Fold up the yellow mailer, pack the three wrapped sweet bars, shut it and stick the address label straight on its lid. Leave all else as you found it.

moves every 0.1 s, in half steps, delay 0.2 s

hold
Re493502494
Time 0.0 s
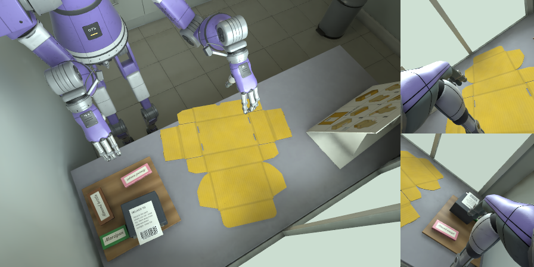C565 R429680326500600500551500414096t515488623i521606624m504606625r487607622e392688387 L531679365500600500448500586096t515512623i521394624m504394625r487393622e494677438

Re482504483
hold
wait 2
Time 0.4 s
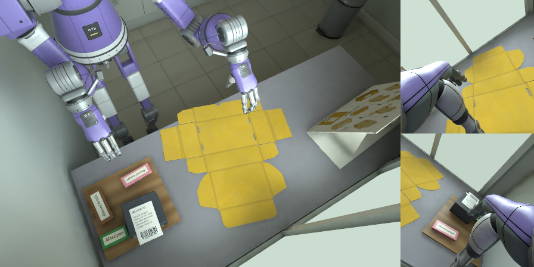C565 R429680326500600500551500414096t515488623i521606624m504606625r487607622e391688385 L531679365500600500448500586096t515512623i521394624m504394625r487393622e494677438

hold
B499502500
B498506500
B496510499
B495515499
B494519499
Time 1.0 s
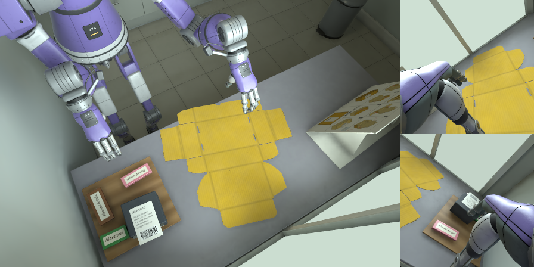C565 R429680326500600500551500414096t515488623i521606624m504606625r487607622e391688385 L531679366500600500448500586096t515512623i521394624m504394625r487393622e495677439

B492522499
B491526498
B490529498
B489532498
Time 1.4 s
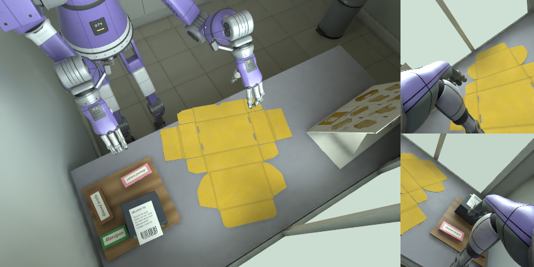C565 R434680332500600500551500414096t515488623i521606624m504606625r487607622e396688391 L536679371500600500449500586096t515512623i521394624m504394625r487393622e500677445

B488535498
B487536498
B486538498
B486540498
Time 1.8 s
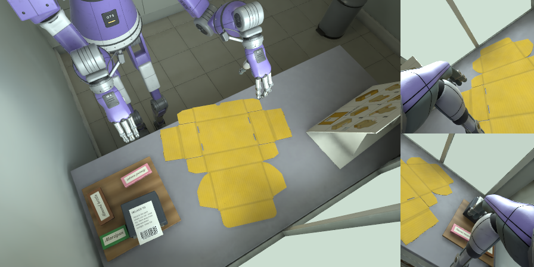C565 R442680342500600500551500414096t515488623i521606624m504606625r487607622e404688402 L545679381500600500449500586096t515512623i521394624m504394625r487393622e508677454

B486540498
B486540497
B486540497
B486539498
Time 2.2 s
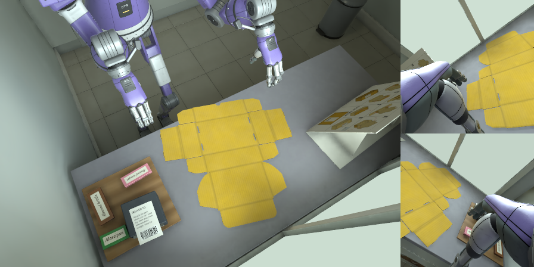C565 R453680356500600500550500414096t515488623i521606624m504606625r487607622e415688415 L555679394500600500450500586096t515512623i521394624m504394625r487393622e520677467

B487538498
B488536498
B488535498
B489531498
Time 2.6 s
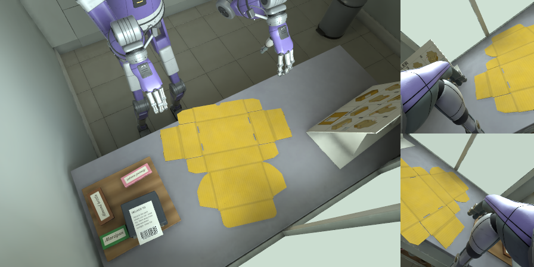C565 R463680369500600500550500413096t515488623i521606624m504606625r487607622e426688428 L566679406500600500450500587096t515512623i521394624m504394625r487393622e531677479

B490528498
B491526498
B492522499
B494518499
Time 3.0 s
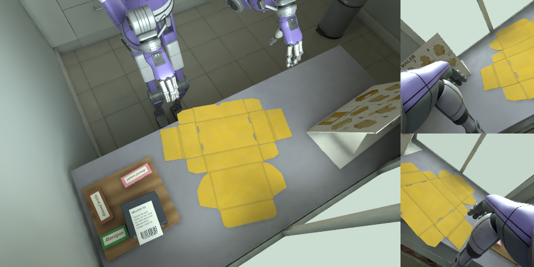C565 R472680379500600500549500413096t515488623i521606624m504606625r487607622e435688439 L575679416500600500451500587096t515512623i521394624m504394625r487393622e540677490

B495514499
B497509500
B498505500
hold
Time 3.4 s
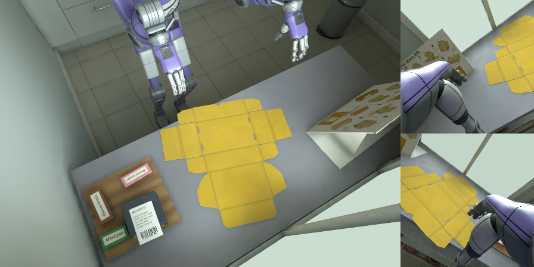C565 R477680385500600500549500413096t515488623i521606624m504606625r487607622e440688445 L581679422500600500451500587096t515512623i521394624m504394625r487393622e546677496

hold
hold
hold
hold
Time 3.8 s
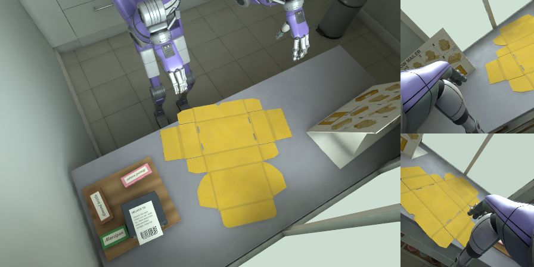C565 R478680386500600500549500413096t515488623i521606624m504606625r487607622e441688447 L581679423500600500451500587096t515512623i521394624m504394625r487393622e547677497

L500500500
L498498491
L492492469498500501500e506492483
L483484440496502501500e515482467
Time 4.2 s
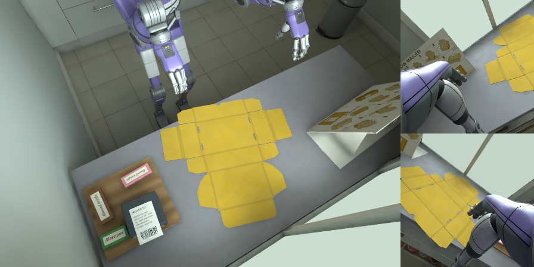C565 R478680386500600500549500413096t515488623i521606624m504606625r487607622e441688446 L581679423500600500451500587096t515512623i521394624m504394625r487393622e547677497

L474476411494504500500e521472450
L466468392492502500500e525464436
L462460385492500498500e526454430
L462460391493500496500e525448434
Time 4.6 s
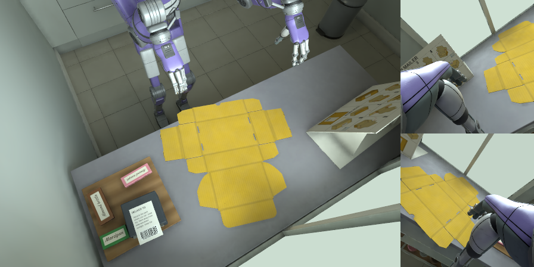C565 R478680386500600500549500413096t515488623i521606624m504606625r487607622e441688447 L578676411499600498452502588096t515512623i521394624m504394625r487393622e549674490

L467462403493500494500e523448442
L474468423493498494500e518454453
L483474446493496494500e513464466
L490482468e507476481
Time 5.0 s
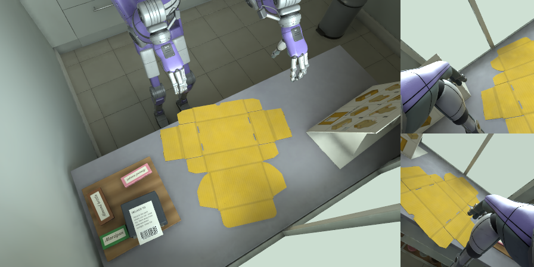C565 R478680386500600500549500413096t515488623i521606624m504606625r487607622e441688447 L570668389502600494453507588096t515512623i521394624m504394625r487393622e555663476

L495494486499500498500
hold
hold
hold
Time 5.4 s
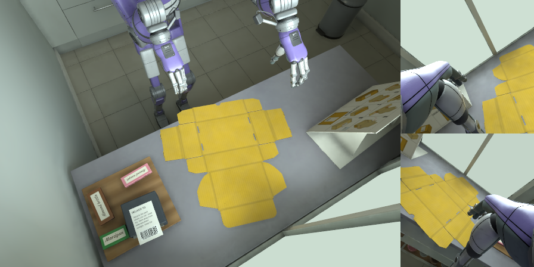C565 R478680386500600500549500413096t515488623i521606624m504606625r487607622e441688447 L568665381505599491451510587096t515512623i521394624m504394625r487393622e556658471

R502498499
R511496488496496499500e496500483
R528490470492492498500e486498457
R544482449488488499500e478492426
R555476432486484498500e470482401
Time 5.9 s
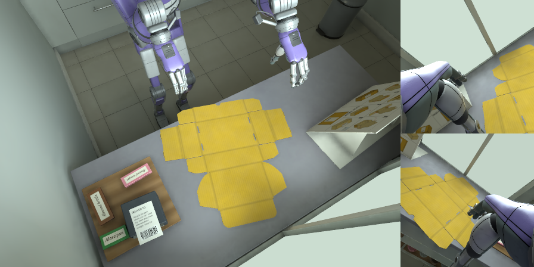C565 R479680386500600499550499413096t515488623i521606624m504606625r487607622e441688445 L568665381505599491452510587096t515512623i521394624m504394625r487393622e556658471

R554478419486484498500e460470384
R547476407488488499500e449454371
R531474394492494498500e443438370
R511474387497502495500e439426377
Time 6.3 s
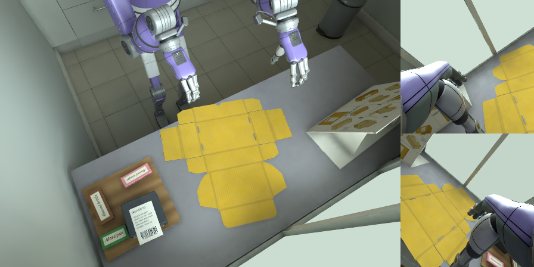C565 R489676372501600490558492419096t515488623i521606624m504606625r487607622e435685427 L568665381505599491451510587096t515512623i521394624m504394625r487393622e556658471

R488472387501508494500e437420393
R470468391506514493500e438418412
R464466408506516493500e449428435
R465472429504516493500e458444456
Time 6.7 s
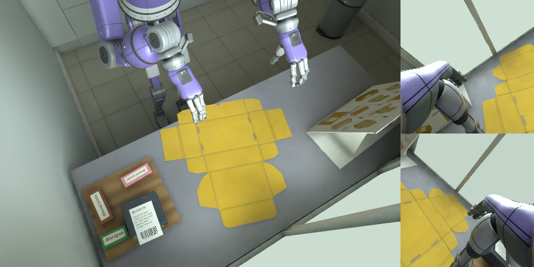C565 R492671350501599488558489419096t515488623i521606624m504606625r487607622e423670401 L568665381505599491451510587096t515512623i521394624m504394625r487393622e556658471

R478484459501510494500e473470477
R490490483
R497498497
R500498500500500500500
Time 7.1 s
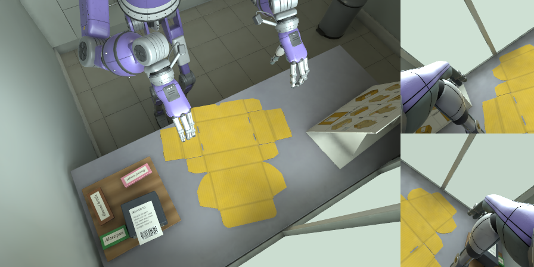C565 R485665335505599491549490413096t515488623i521606624m504606625r487607622e415658391 L568665381505599491452510587096t515512623i521394624m504394625r487393622e556658471

hold
R500502500 L500502500
R500514500e502514500 L500514500e498514500
R500532500502500500500e506536500 L500532500502500500500e497536495
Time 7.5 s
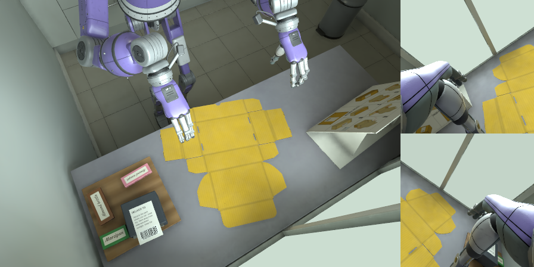C565 R485665335505599491549490413096t515488623i521606624m504606625r487607622e414658391 L568665381505599491451510587096t515512623i521394624m504394625r487393622e556658471

R500552500e511560497 L500552500503500503500e499558489
R500554500502500500500e512568495 L500556500e499568487
R502552500e510566494 L500552500e499568489
R500548500e510562494 L500546500e501562490
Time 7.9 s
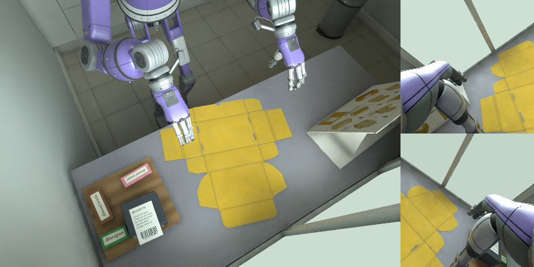C565 R485672335504600492549491413096t515488623i521606624m504606625r487607622e415665391 L568672381504600492451509587096t515512623i521394624m504394625r487393622e556665470

R500540500e508558494 L500540500e502556490
R500536500e508554492 L500538500e502554490
R500534500e508552492 L500534500e502552490
R500538500e508552494 L500538500e501552490
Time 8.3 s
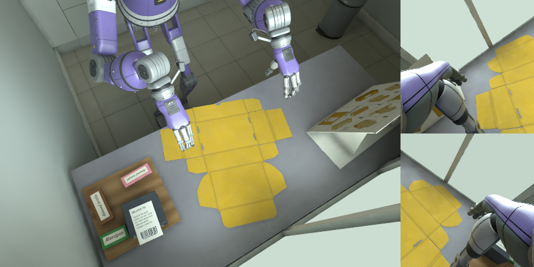C565 R485682335505600493549491413096t515488623i521606624m504606625r487607622e417678390 L568682381504600492451509587096t515512623i521394624m504394625r487393622e556678468

R500536500498500500500e507552496 L500536500498500500500e500552492
R500534500e509550496 L500532498e498548491
R500530500e510546494 L500530500499500498500e499546487
R500516500498500500500e512534493 L500516500e500536485
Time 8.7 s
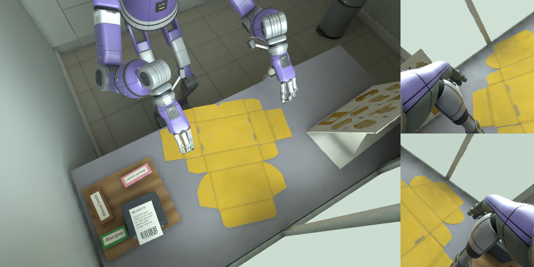C565 R485690335505600492549491413096t515488623i521606624m504606625r487607622e419689389 L568690381504600492451509587096t515512623i521394624m504394625r487393622e556689466

R500504500e509518496
hold
L500500500
hold
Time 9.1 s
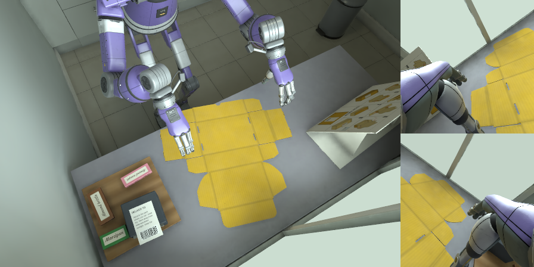C565 R485694335505599491549490413096t515488623i521606624m504606625r487607622e421696388 L568693381505599491451511587096t515512623i521394624m504394625r487393622e556696464

R500502500
R498510501502506500500 L505510487502504500500
R490530506508518502500 L521530458507516504500
R485550511513526505500 L534548430513528505500
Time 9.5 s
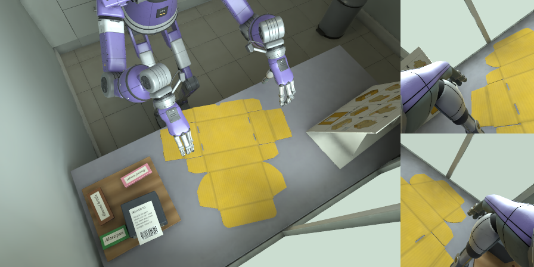C565 R485693335505599491549490413096t515488623i521606624m504606625r487607622e421696388 L568693381505599491451510587096t515512623i521394624m504394625r487393622e556696464

R481558510515530506500 L539558419515532506500
R481558510515530506500 L537558427513528505500
R485562509513524505500 L530562440509524504500
R491562504507516504500 L522564456505516503500
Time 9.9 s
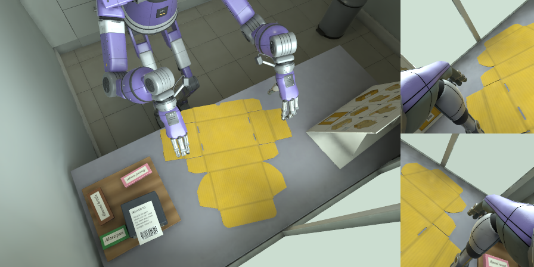C565 R483700336502600496537496407096t515488623i521606624m504606625r487607622e421699391 L572700372502600497463503593096t515512623i521394624m504394625r487393622e556691457

R496566501504510501500 L514568471504510501500
R499566498 L506568485
R499570496 L502572492
R501560496 L501562496
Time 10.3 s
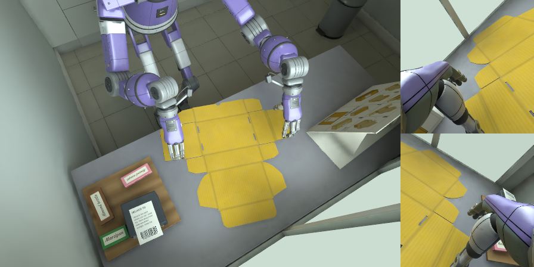C565 R480714338499600504522504402096t515488623i521606624m504606625r487607622e421704395 L578714360498600505478495597096t515512623i521394624m504394625r487393622e554686449

R500532498 L500532498
R500510500
hold
L500500500
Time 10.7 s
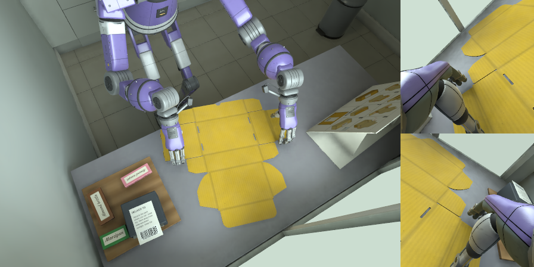C565 R480725337499600504521504402096t515488623i521606624m504606625r487607622e419707399 L578726359499600505478495598096t515512623i521394624m504394625r487393622e552688449

R500502500 L500502500
R500506500 L500506500
R500510500 L500510500
R500510500 L500510500
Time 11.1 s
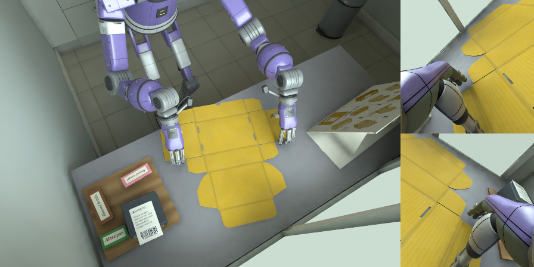C565 R480726337500600504521504402096t515488623i521606624m504606625r487607622e419707399 L578726359499600505478495598096t515512623i521394624m504394625r487393622e552689450

R500510500 L500510500
R500510500 L500510500
R500510500 L500512500
R500510500 L500510500
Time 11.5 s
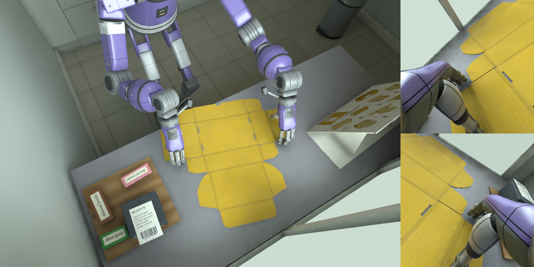C565 R480728337500600504521504402096t515488623i521606624m504606625r487607622e419708400 L578728359499600505478495598096t515512623i521394624m504394625r487393622e551689450

R500500500 L500500500
hold
hold
hold
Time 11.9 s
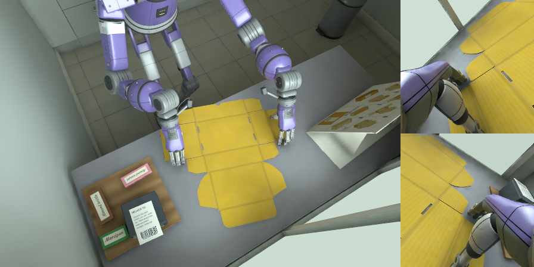C565 R480729337500600504521504402096t515488623i521606624m504607625r487607622e418708400 L578728359499600504478496598096t515512623i521394624m504394625r487393622e551690450

hold
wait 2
R499500504 L498502508
R498500510500500502500 L496502517
R497502514 L494502525
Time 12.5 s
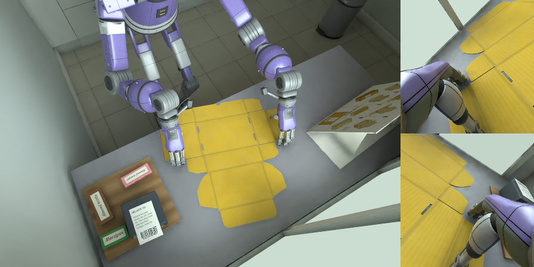C565 R480729337500600504521504402096t515488623i521606624m504606625r487607622e418708400 L578728359499600504478495598096t515512623i521394624m504394625r487393622e551689450

R496502515500496502500 L491502529500496500500
R492502516502490500500 L487502536500492500500
R487500519502482500500 L482502545500490500500
R486500521500478500500 L476502552501488502500
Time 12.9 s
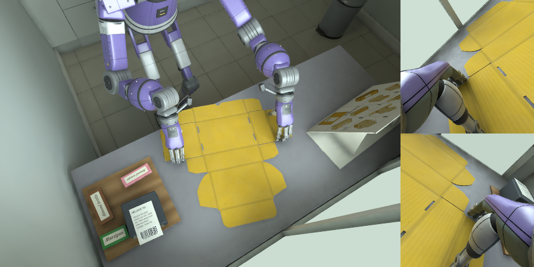C565 R479729340498600504523504403096t515488623i521606624m504607625r487607622e417709401 L577729364499600504477496597096t515512623i521394624m504393625r487393622e552693454

R486502521500478500500 L474500559501486502500m500502500
R489500520500478500500 L472502561502486500500
R486500521502478500500 L471502563502486500500m500502501
R488500522502482500500 L472500561502486500500m500501501
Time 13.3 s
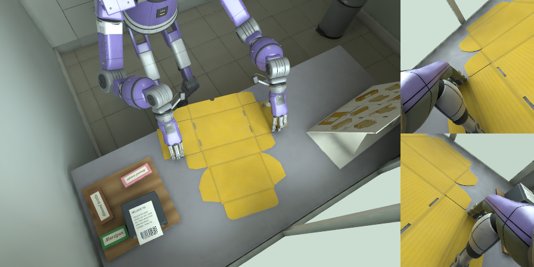C565 R476729344498600503537504407096t515488623i521606624m504607625r487607622e411710403 L572729375498600504468496595096t515512623i521394624m504394625r487393622e552700464

R486502521500488500500 L472502561502486500500
R488502522500492500500 L472502561502486500500
R489502520 L472502561502486500500
R490500516502500500500 L473502555502488500500
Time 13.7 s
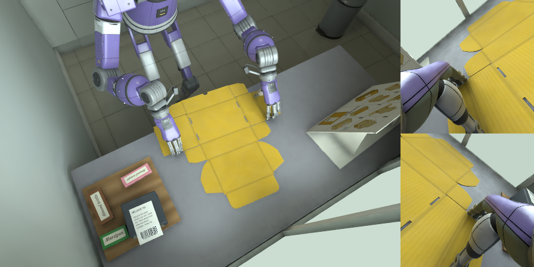C565 R474729349497600503548504412096t515488623i521606624m504607625r487607622e406710405 L566729388499600503458496591096t515512623i521394624m504393625r487393622e550707476

R493500511m500499500 L478502546501492502500
R500494502i500499500 L483502535m500502500
R503486495 L488500524
R504478491 L496492507502500500500
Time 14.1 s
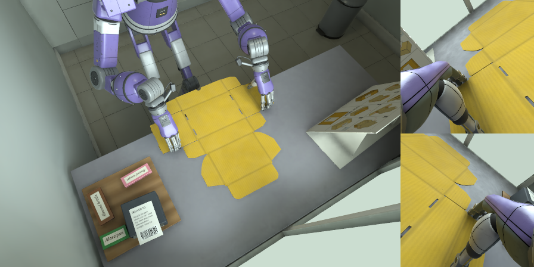C565 R472728352497600504549505413096t515488623i521606624m504607625r487607622e403710406 L561729399498600503452496587096t515512623i521394624m504393625r487393622e548711486

R504474491i500501500 L504480493
R506464491 L505464487
R506458493 L505452487m500499500
R504452493 L505444489
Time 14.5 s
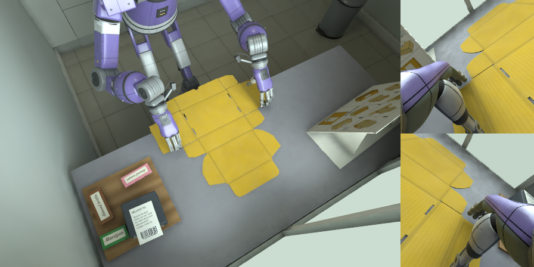C565 R473724350497600504548505413096t515488623i521606624m504606625r487607622e405709404 L561726400498600504451495587096t515512623i521394624m504395625r487393622e548711487

R501458494 L504446493
R501472496 L503462495
hold
hold
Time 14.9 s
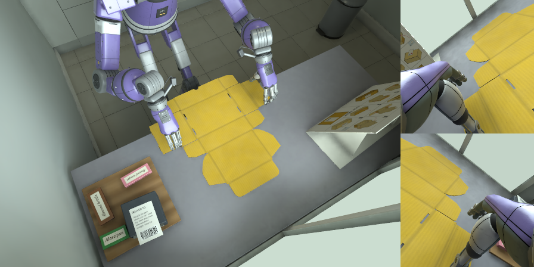C565 R473715349497600504548505413096t515488623i521606624m504606625r487607622e408706399 L562715398498600504451495587096t515512623i521394624m504394625r487393622e551707481

hold
Lm500501500
Li498500500m500515500r500508501
Li496500500m500544487r500538496
Li495500500m501557463r502563471
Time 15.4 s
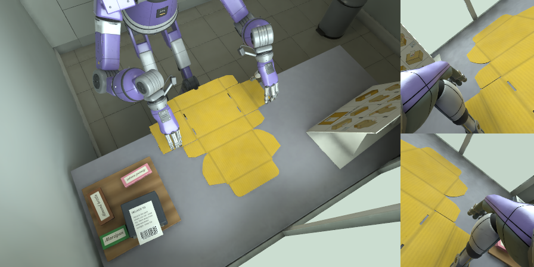C565 R473714349497600504548505413096t515488623i521606624m504606625r487607622e408706399 L562714398498600504452495587096t515512623i521394624m504395626r487393622e552706479

Lm502540455r502553450
Lm502517468r503526455
Lr501504474
Lm500502493
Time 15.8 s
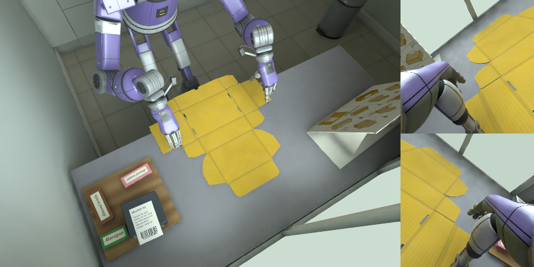C565 R473714349497600504548505413096t515488623i521606624m504606625r487607622e408706399 L562714398498600504452495587072t515512623i516396624m506454585r489459583e552706479

Lr500499495
Rm500499500
Ri498500500m500485500r500492501 Lm500500499r500500499
Ri496500500m500453485r500462496
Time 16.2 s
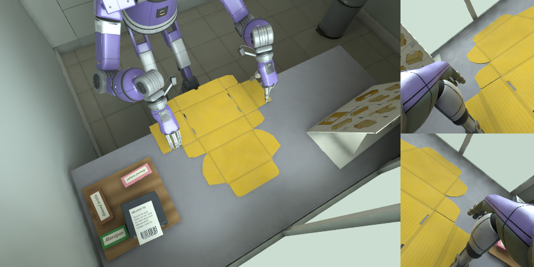C565 R473714349497600504548505413096t515488623i521606624m504606625r487607622e408706399 L562714398498600504452495587071t515512623i516396624m506457575r490460567e552706479

Ri495500500m501445465r502437471
Ri496500500m502460454r502448450
Rm502483465r503474455
Rr501496474
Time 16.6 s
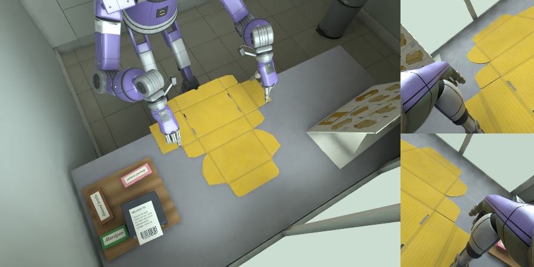C565 R473714349497600504548505413076t515488623i517606624m505552600r488552605e408706399 L562714398498600504452495587071t515512623i516396624m506456574r490460566e552706479

hold
Rr500501495
R503500497500494500500t500505502i500489502 L501502496498506500500t500495501i499505501
R508502492499482498500t500511502i500484501r500500499 L503504488498518500500t500489501i499511501
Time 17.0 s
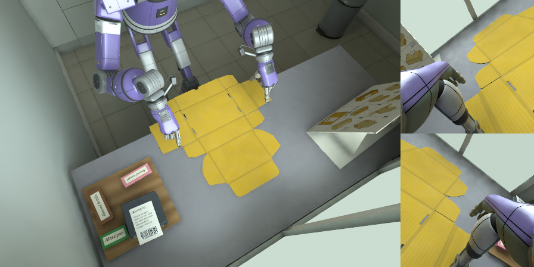C565 R473714349497600504548505413071t515488623i515606624m506543575r490540568e408706399 L562714398498600504452495587071t515512623i516396624m506456574r490460566e552706479

R512504487497474495500t500511501i500485497 L504504485496526499500t500488501i500512500
R514506485497470495500t500511500i500489490 L505504481496530501500t500489499
R514506485499470496500t500509495i501489483 L505506481496530501500t500490493i500508490
R514504485497470495500t500510490i501489487 L505506481496530501500t500488486i500512483
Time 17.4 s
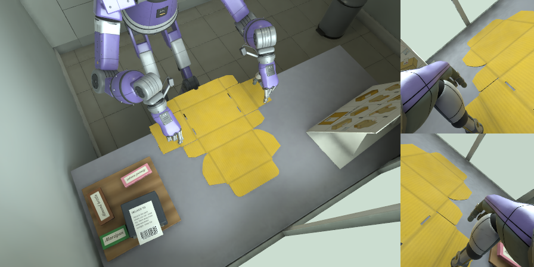C565 R475715347499600502560503420051t515499625i515588623m506543575r490540566e407705398 L562715395498600502463497593053t515501624i515409626m506456574r490460566e553706480

R514506485497470495500t500512483i500497492 L503506482494530500500t501489484i501511484
R512506487497470495500t501510486i500497498 L503504480494530500500t500495491i500503493
R512506487499470496500t499503498i500497499 L503504480496528501500t500495495i500503498
R514504485499470496500t500507502i502490498m500500497r500500498 L503506480496530499500t499495499i500504499m500500499r500500499
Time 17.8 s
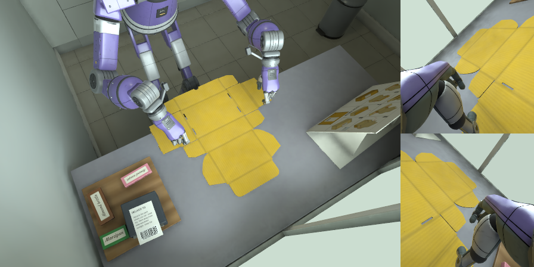C565 R478716343501600501576500435031t516514612i516577607m506543575r490540566e406703396 L563716391498600500485500599031t516486610i516423609m506456574r490460566e555704480

R514504485497470497500t500502498i500500501m500501500r500500499 L504506483496530499500t500499499i500500499m501500500r500500499
R514506487497470497500t500505496i500496499m500500499r500500499 L504506483496528501500t500497499i500504499m500500499
R514506487497470495500t500495497i499505501m500500501r500500501 L505506481496528501500t501500499i500499500m500500501r500500501
R514506487499472496500t500499498i500502500 L503506480494530500500r500500501
